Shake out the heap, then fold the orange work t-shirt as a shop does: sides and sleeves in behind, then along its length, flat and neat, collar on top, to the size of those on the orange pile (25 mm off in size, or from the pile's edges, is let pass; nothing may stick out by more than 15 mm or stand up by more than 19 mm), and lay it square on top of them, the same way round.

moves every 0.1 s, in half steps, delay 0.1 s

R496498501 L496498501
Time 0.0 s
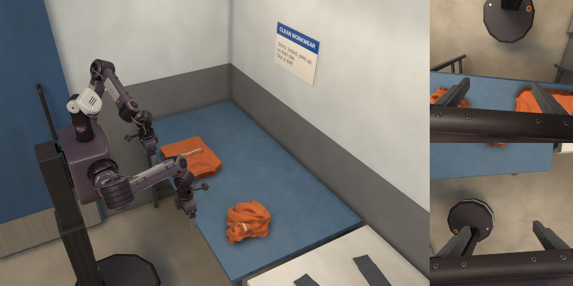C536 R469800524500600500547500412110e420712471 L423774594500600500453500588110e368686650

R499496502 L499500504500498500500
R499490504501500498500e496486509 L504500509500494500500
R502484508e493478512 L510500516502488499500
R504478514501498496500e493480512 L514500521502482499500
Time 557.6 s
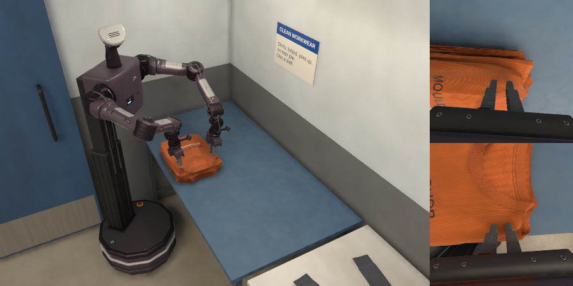C536 R448837663512599506546500411014e420733596 L494837685488599494546500411016e469732745

R498508499 L496508501
R498508499 L498506501
R498506501 L498506499500498500500
R498506501 L498506499
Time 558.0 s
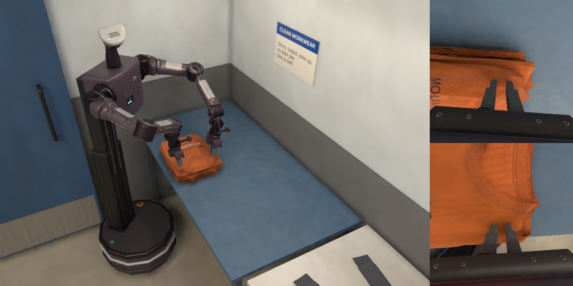C536 R448839663512599506546500411014e420734596 L494839685488599494546500411016e468733745

R498506501 L498506499
R498506499 L496506501
R498508499 L496508501
R498508499 L498508501498500501500
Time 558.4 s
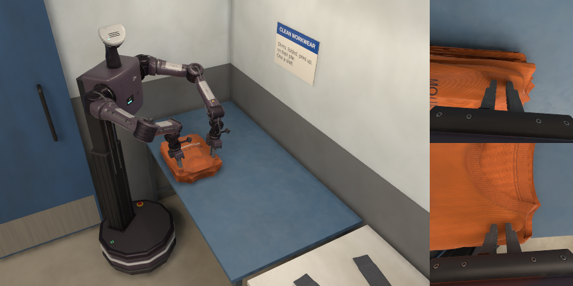C536 R448841663512599506546500411014e420735596 L494841685488599494546500411016e468734744

R496506501 L498506499
R496506501 L498506501500500500497
R498508501 L496506501500500500508
R498508501 L496506501
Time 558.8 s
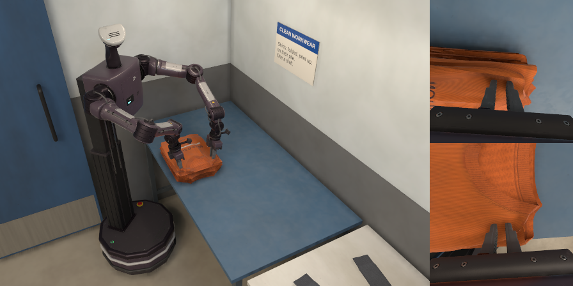C536 R448843663512599506546500411014e420736597 L494843685487599493546500411016e468735744

R498508499 L498506501
R498508499 L498508499
R498506499 L496506499
hold
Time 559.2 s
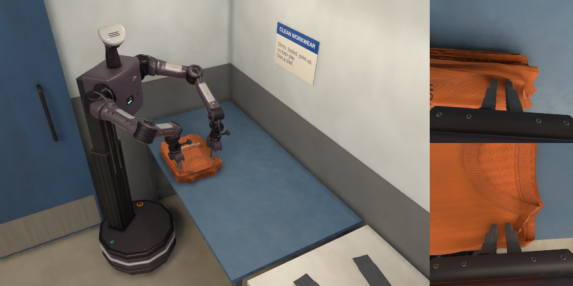C536 R448844663512599506546500411014e420737597 L494844685487599493546500411014e468736743

hold
L498502501
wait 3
R499502496 L499502498
R498502494 L501502498
R497502490e499494496 L501500496
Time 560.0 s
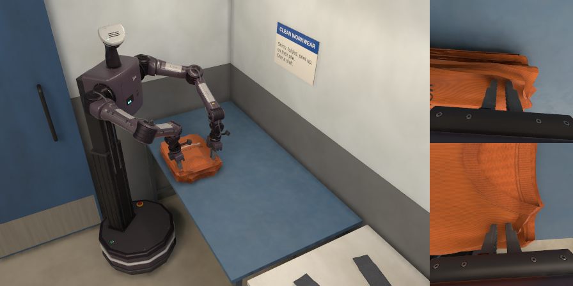C536 R448844663513599506546500411014e420737597 L494844685487599493546500411014e468736743

R497502490 L503500495
R497502490 L505502495
R497502488 L505502495
R499502488 L505500495
